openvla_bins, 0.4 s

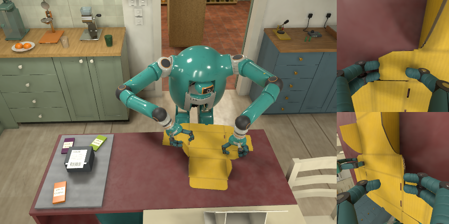R 95 166 1429, 59 66 47, -80 41 43, 41, tips 0 -31 130, 12 26 129, -12 27 129. L 354 232 1452, -4 77 64, -100 -8 4, 46, tips 0 32 129, 12 -31 131, -12 -31 131. Base. Camera 1113, 0 -76 -64

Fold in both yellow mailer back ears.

157 125 122 127 133 121 84 128 128 128 128 130 129 128 129 129 128 128 128 128 128 128 92 128 128 128 128 129 128 128 129 128 128 128 128
